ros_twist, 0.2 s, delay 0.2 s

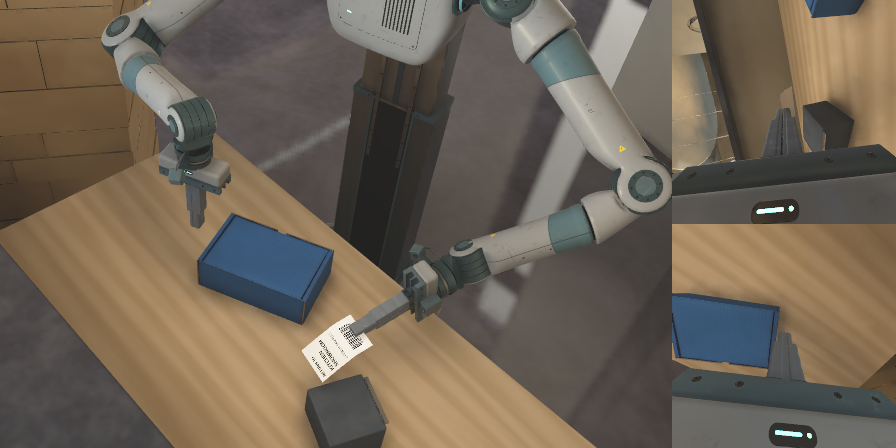R 570 -134 160, 0 0 -100, 14 -99 0, 0. L 615 265 151, 86 -46 -23, -21 10 -97, 0. Base. Camera 1376 526 1262, -63 -28 -72, -50 86 10

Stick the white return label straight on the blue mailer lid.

right_twist: {linear: {x: 0.000, y: 0.000, z: 0.000}, angular: {x: 0.00, y: 0.00, z: 0.00}}
right_gripper: {position: 0.000}
left_twist: {linear: {x: -0.118, y: -0.241, z: 0.000}, angular: {x: 0.00, y: -0.01, z: 0.65}}
left_gripper: {position: 0.000}
cmd_vel: {linear: {x: 0.000, y: 0.000}, angular: {z: 0.00}}
